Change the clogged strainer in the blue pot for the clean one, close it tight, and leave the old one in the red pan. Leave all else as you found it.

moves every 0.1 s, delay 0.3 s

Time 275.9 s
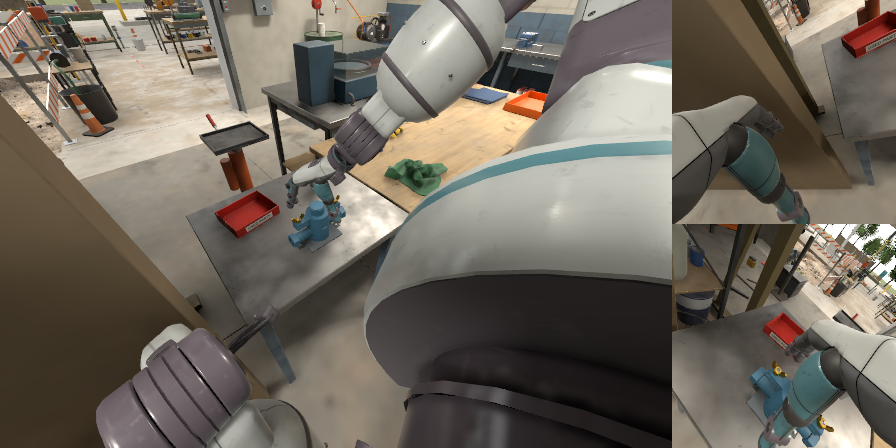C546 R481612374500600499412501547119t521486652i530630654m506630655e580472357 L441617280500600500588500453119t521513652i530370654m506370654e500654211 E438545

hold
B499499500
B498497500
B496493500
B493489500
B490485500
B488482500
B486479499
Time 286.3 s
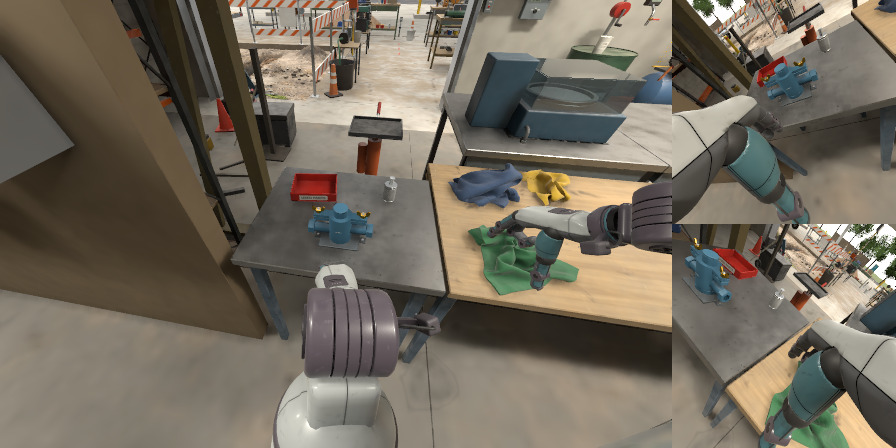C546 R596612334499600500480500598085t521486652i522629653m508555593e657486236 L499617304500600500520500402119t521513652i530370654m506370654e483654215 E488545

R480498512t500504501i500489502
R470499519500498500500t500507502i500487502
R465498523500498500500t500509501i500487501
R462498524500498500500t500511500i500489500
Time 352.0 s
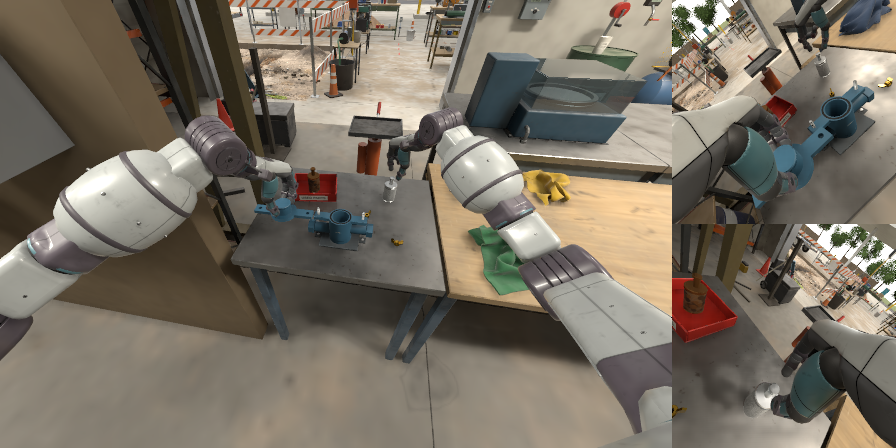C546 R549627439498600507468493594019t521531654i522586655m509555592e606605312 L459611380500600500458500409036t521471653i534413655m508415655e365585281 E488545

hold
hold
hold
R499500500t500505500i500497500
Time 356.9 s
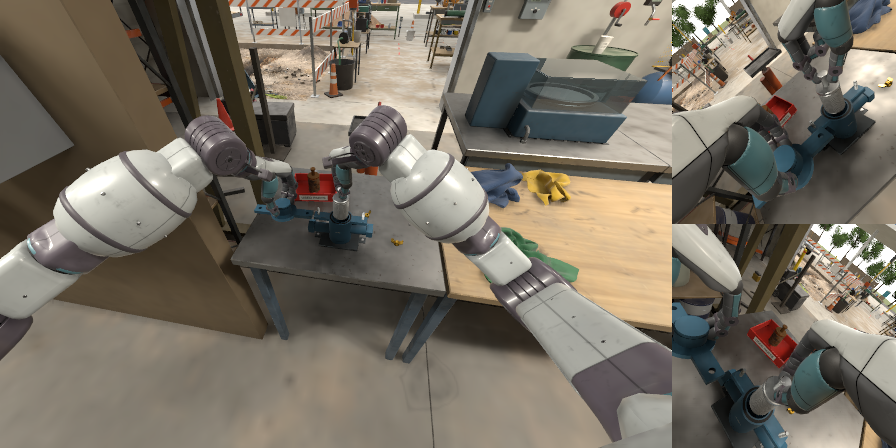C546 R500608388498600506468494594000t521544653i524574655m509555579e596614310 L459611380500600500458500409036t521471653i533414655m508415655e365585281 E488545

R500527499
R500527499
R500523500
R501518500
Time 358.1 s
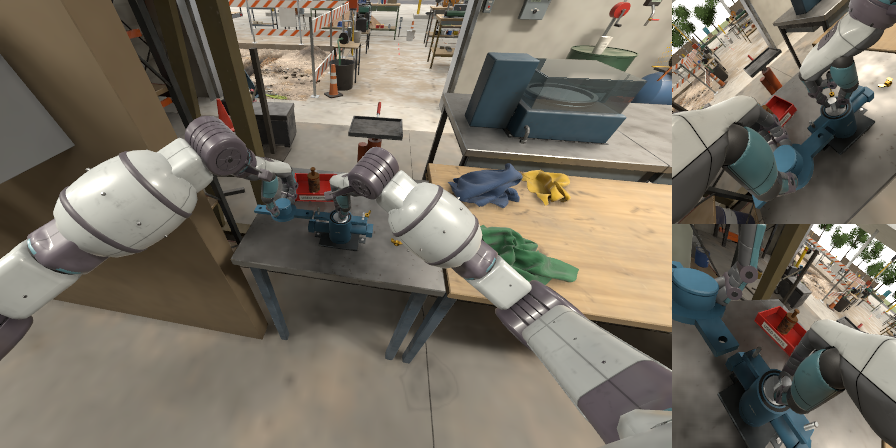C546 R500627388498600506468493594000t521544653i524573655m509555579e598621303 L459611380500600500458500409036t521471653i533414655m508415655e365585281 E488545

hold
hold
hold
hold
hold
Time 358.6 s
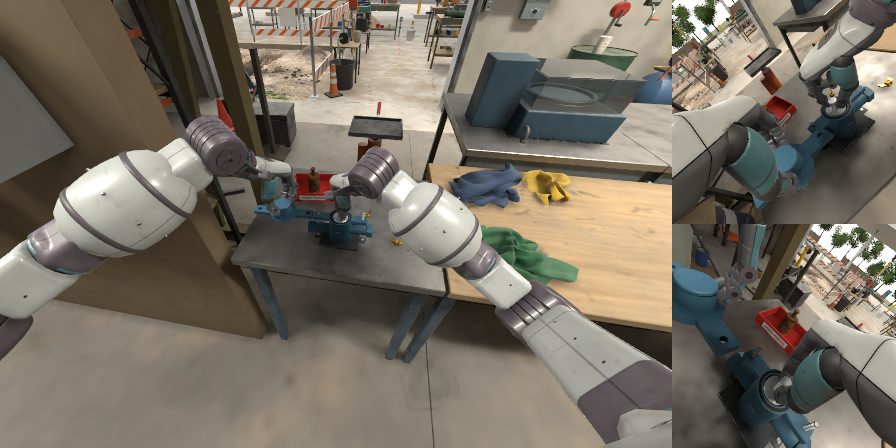C546 R500627388498600506468493594001t521543653i524574655m509555579e598620303 L459611380500600500458500409036t522471653i533414655m508416655e365585281 E488545

Rt503513496i502488496
Rt501506498i501494498
Rt499500500i500500501
Rt500499500i500501500
hold
Rt501499500i500500499
Ri500501500
Rt500494500i499506500m500500502
Rt500491500i499508500m500499506
Rt500493500i499506500m500499505
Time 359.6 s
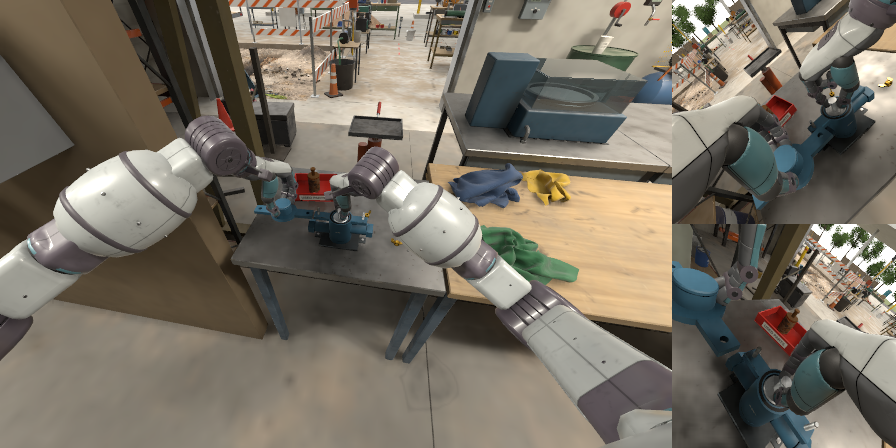C546 R500627388498600506468494594003t522542654i524575655m509555579e598620302 L459611380500600500458500409036t522471653i533414655m508416655e365585281 E488545

Ri500502500m500499509
Rm500501505 Lt501476494
Rt500500499i500499500m500501505
R500494499t500496500i499502500m500500503
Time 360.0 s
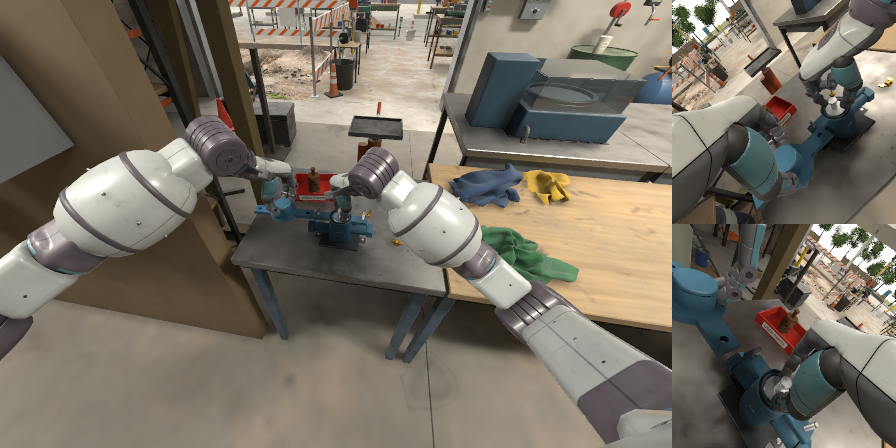C546 R500627388498600506468493594013t521535653i523582655m509554585e598620302 L459611380500600500458500409036t522471653i533414655m508416655e365585281 E488545

R500485499t500495500i499504500m500499504
R504479499t500496500m500500502
R509479498i500502500m500500502
R522482496 L510498502
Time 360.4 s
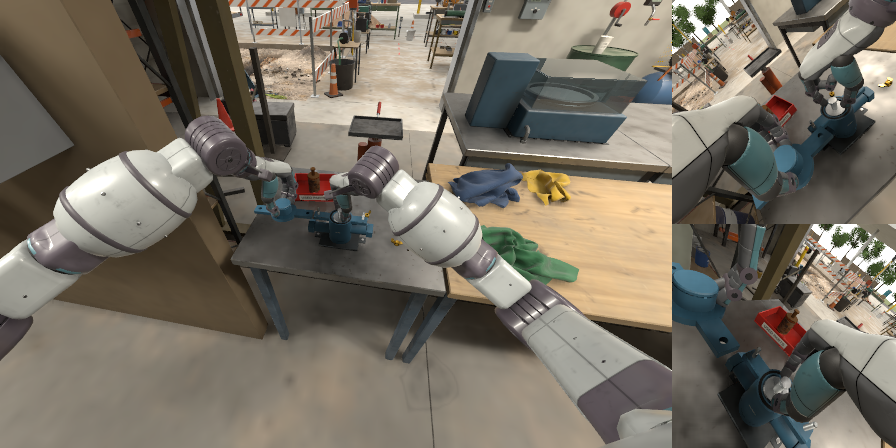C546 R500624388498600506468493594017t521532653i523584655m509554591e598620303 L459611380500600500458500409036t522471653i533414655m508416655e365585281 E488545

R534484493 L526497506
R545488491 L544497509
R550490490500500500500 L554496512
R551492490 L558497513e540501533
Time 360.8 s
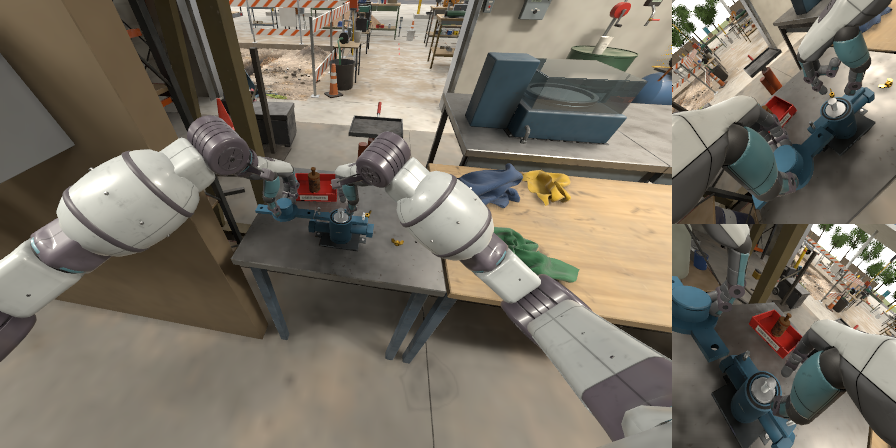C546 R508617386498600506468493595019t521530653i523586655m509554593e604617303 L464611381500600500458500409036t522471653i533414655m508416655e369586284 E488545

R549492490 L558497513e541499532
R542493491 L552499512e539499527
R533495493 L546501510e536501522
R521497496 L533506507e526503514
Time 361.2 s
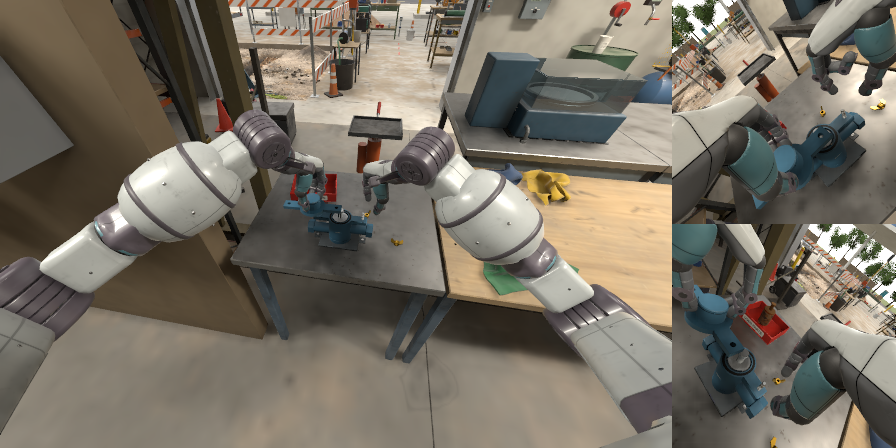C546 R527613382498600507468493594019t521530653i523586655m509554593e620612293 L485610386500600499458500409036t522471653i533414655m508416655e384587296 E488545

R509499498 L519510504
L507509502
hold
hold
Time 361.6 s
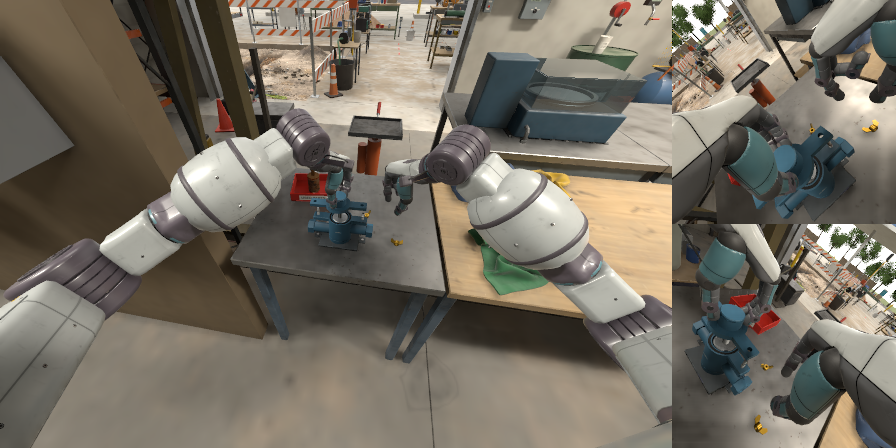C546 R537612380498600506468493595019t521530653i523586655m509554593e628609288 L500613389500600500458499409036t522471653i533414655m508416655e395588303 E488545

L500498499501501500500
hold
hold
hold
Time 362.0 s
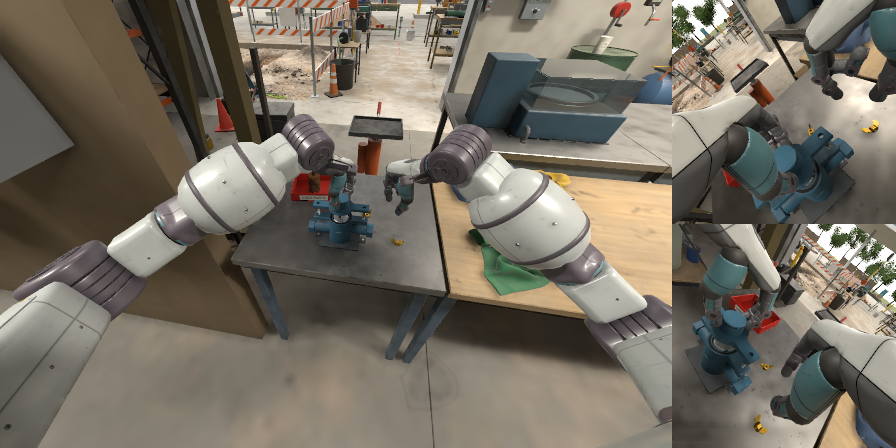C546 R537612380498600506468493595019t521530653i523586655m509554593e628608288 L500614389500600500458500409036t522471653i533414655m508416655e396588303 E488545

hold
hold
hold
Lt500477494m500512495
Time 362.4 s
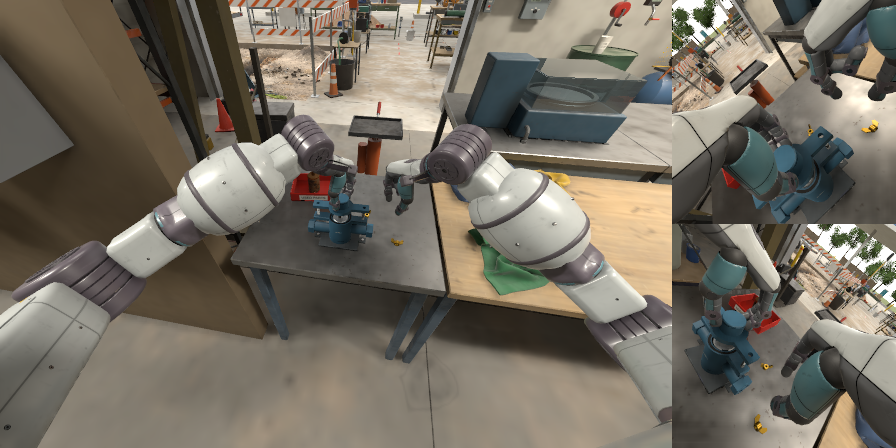C546 R537612380498600506468493595019t521530653i523586655m509554593e628608288 L500614389500600500457500410036t522471653i533414655m508416655e396589303 E488545

Rt500495501i499508501
Rt500481503i499522502
Rt500468501i499531500
Rt501466499i500531498
Rt500474497i500523496
Rt500485497i500513497
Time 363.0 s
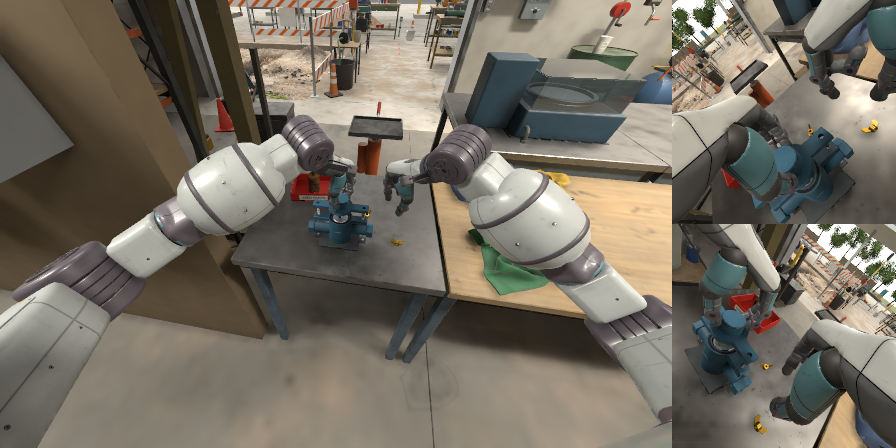C546 R537612380498600506468493595038t521519655i522600657m509554593e628608288 L500614389500600500457500410036t521472653i533414655m508416654e395589302 E488545

hold
hold
Rt500502501i500498501
Rt500506501i500494502 L500501500
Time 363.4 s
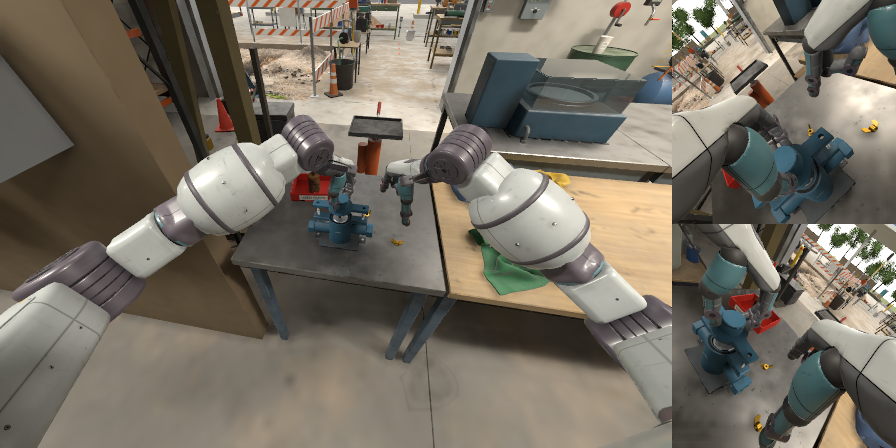C546 R537612380498600506468493595083t521488652i521629653m509554593e628608288 L500614389500600500457500410036t521472653i533414655m508416654e395589302 E488545

Rt500510501i500491502 L500503500
Rt500512501i500490501 L500505500
Rt500511501i500490500 L500504500
Rt500507500i500490499 L500504499
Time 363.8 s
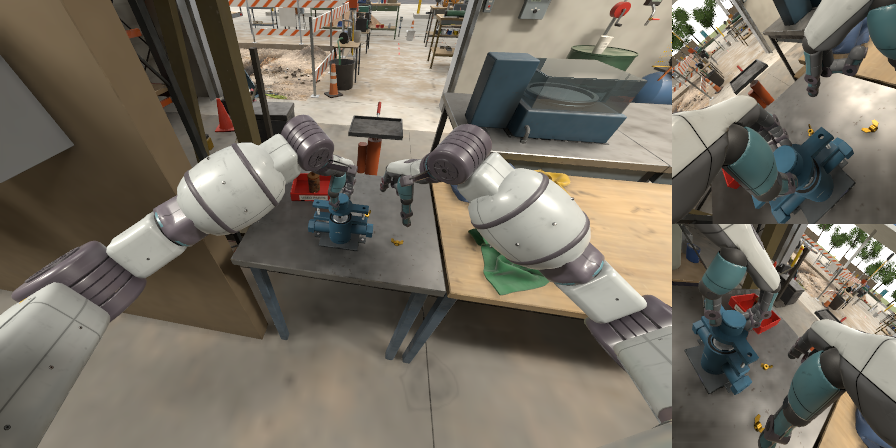C546 R537612380498600506468493595080t521490653i521625654m509554593e628608288 L500615389500600500457500410036t521472653i533414655m508416654e396589302 E488545

Ri500490500 L500503499t502476494i499514496m500511496
Rt500500498i500490498 L500503499
Rt500504499i500490492 L500503500
Rt500508500i502490486 L500504500
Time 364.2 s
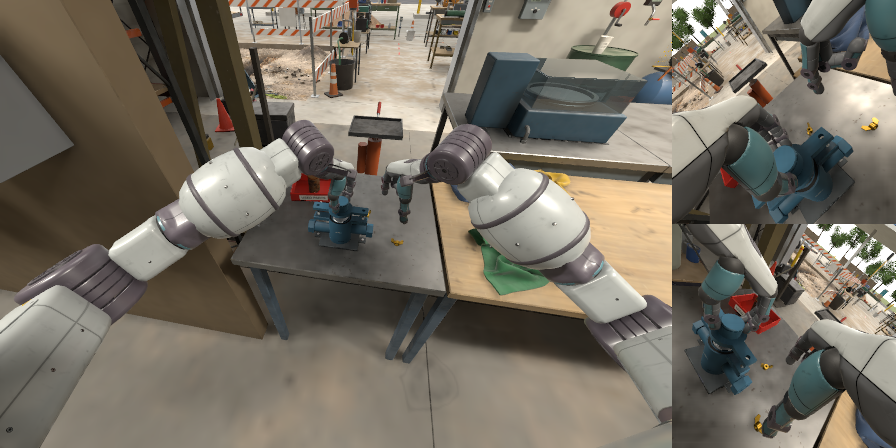C546 R537612380498600506468493595059t521503655i522611655m509554593e628608288 L500617389500600500457500410036t521472653i533414655m508416654e396590302 E488545

Rt500509499i503491483 L500504500
Rt501510493i503491488 L500504499
Rt502512485i502491494 L500504499
Rt502511482i500494499 L500504500
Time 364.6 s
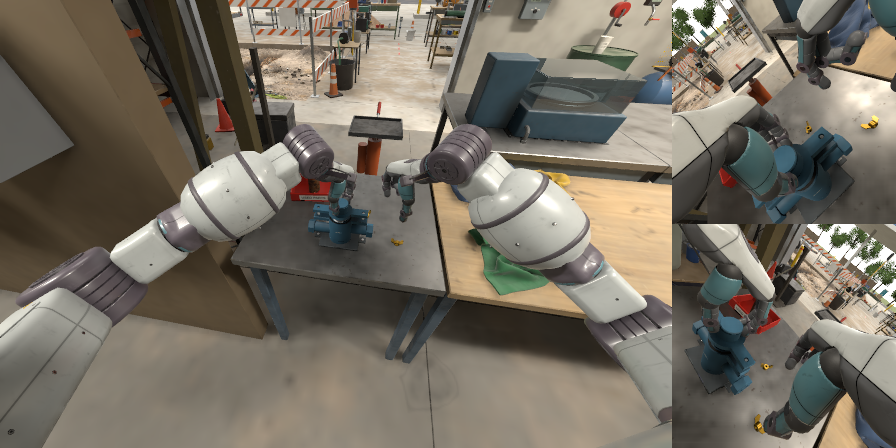C546 R537612380498600506468493595047t521508653i523597644m509554593e628608288 L500619389500600500457500410036t521472653i534415655m509416654e396591301 E488545

Rt501509486i500496500 L500504500
Rt500508493i500496500 L500504500
Rt500509498 L500504500
Rt500498502m500500499 L500504500
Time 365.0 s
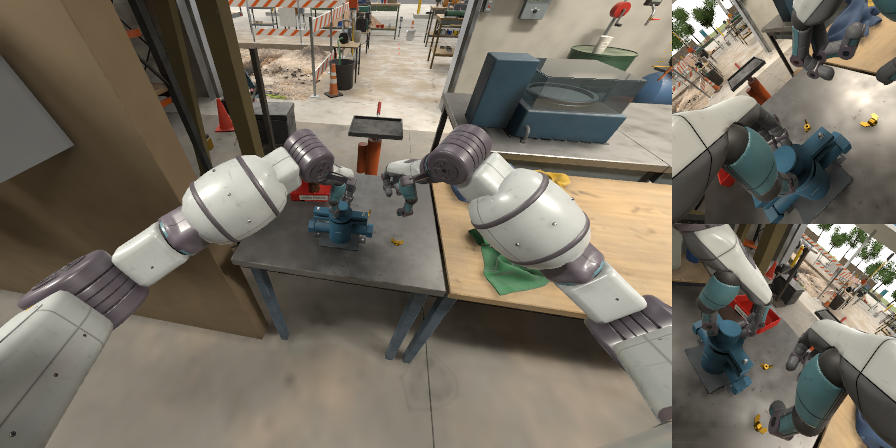C546 R537612380498600506468493595027t524523637i525587635m509554593e628608288 L500622389500600500457500410036t521472653i534415655m509416654e396593301 E488545

Rt500498500m499500500 L500504500
Rt500501499 L500504499
Rt500505499 L500498500
hold
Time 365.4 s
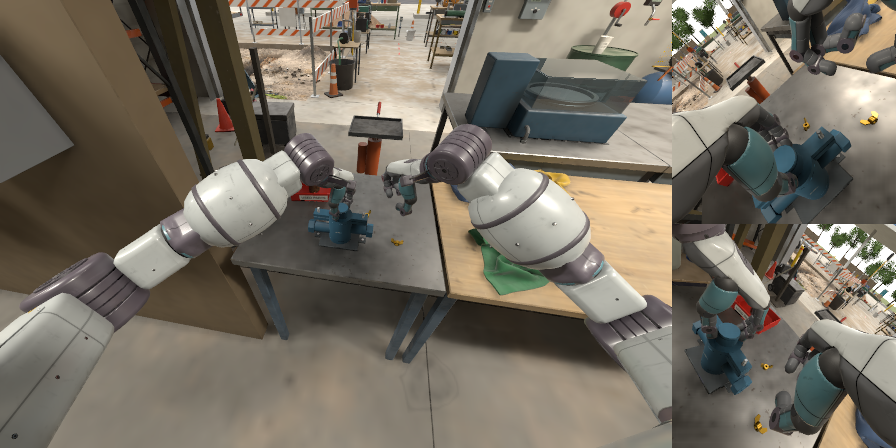C546 R537612381498600506468493595020t524528634i526583635m509554593e628608288 L500623389500600501457500410036t521472653i534415654m509416654e396593300 E488545

Rt500502499i500498499m501500499 Lt503476494
Rt501504498i501495498m501500496
Rt501506498i501492498
Rt501506498i501494498m500500496
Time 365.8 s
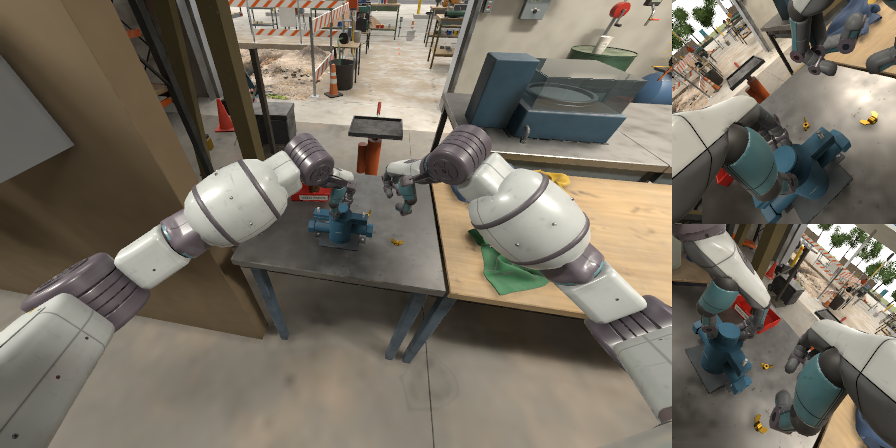C546 R537612380498600506468493595017t524531634i526583635m508554593e628608288 L500623389500600500457500410036t521472653i534415654m509416654e396593300 E488545

R501501500500499500500t500497502i499506502m500500503 L500500500t502482496i498511497m500508497
R504507500497494503500t499491502i498512502 Lt501494499i499504499m500503499
R507513501494489505500t499489502i498515502 L500499499t500501500i500499500m500499500
R510517501493486507500t499488505i498512505
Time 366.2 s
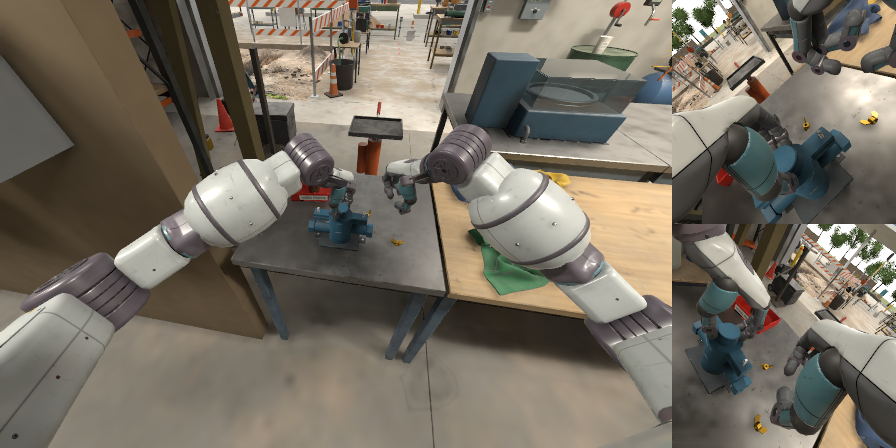C546 R537612380498600506468493595007t525537631i527576633m509554588e628608288 L500623389500600500457500410036t521472653i534414654m509416654e396593300 E488545

R510518501493485507500 Li500499500m500499500
R509518502492485508500 Lt500501500
R508518502492485507500 L500498500t500502500i500497500m500497500
R508519502492485507500 L500489500t500506500i500493500m500491500
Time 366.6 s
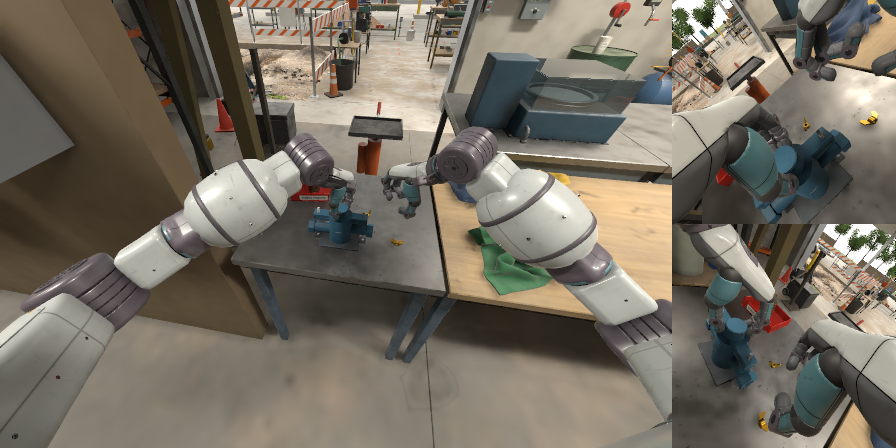C546 R539617380491600498454497589029t524524636i524593638m509554592e632607284 L500623389500600500457500410040t521474653i534413655m509414655e396593300 E488545

R508519502493486507500 L499479500t500508500i500490500m500488500
R507519502493486508500 L494476499m500490500
R507519501493485507500 L486482496
R505519502492485507500 L471488493i499498500
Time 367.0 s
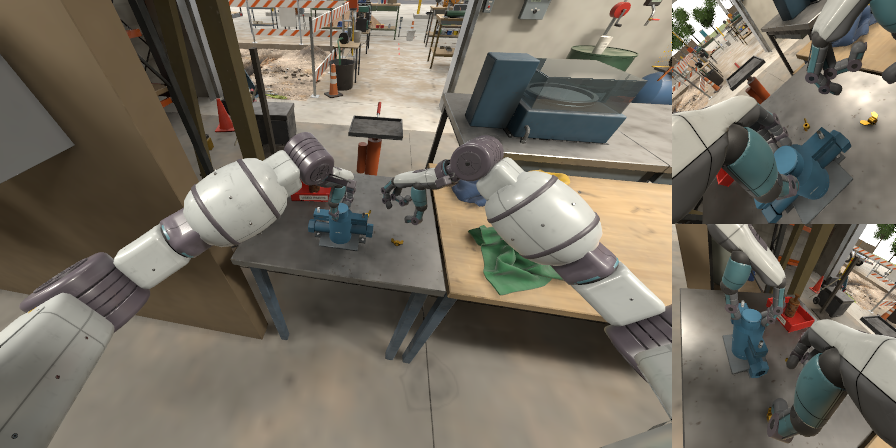C546 R542624380483597485437501577033t524521638i524595640m509554592e632608283 L500620389500600501457501410049t521478653i534408655m509409655e396592301 E488545

R504519502492485507500 L458491491e466493483
R503520502492486507500 L449493489
R503519502493485506500 L447494488
R503520502493485506500 L448495488
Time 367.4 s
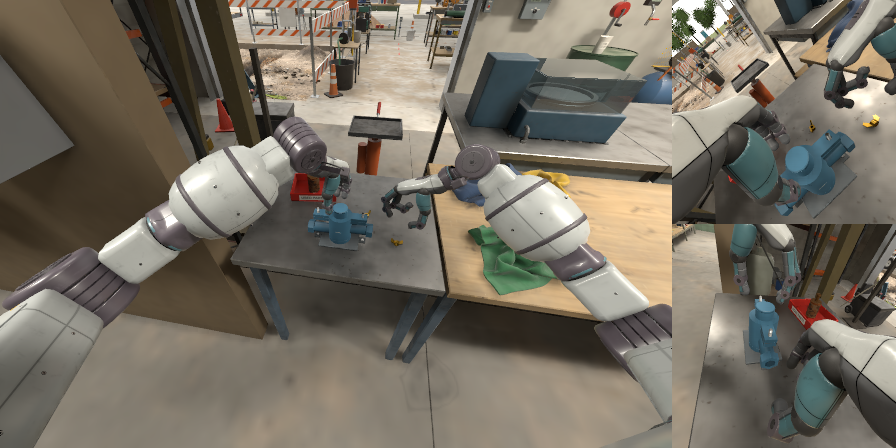C546 R544632381477593471422501563033t524521638i524595640m509554592e628610286 L492613387500600501457501410061t521483653i534402655m509401655e387589298 E488545

R502520502493485507500 L448495488
R501520502492486507500 L448496488e464492470
R500518502493486506500 L447495488e465490469
R500511501495491503500 L448495488e467490469
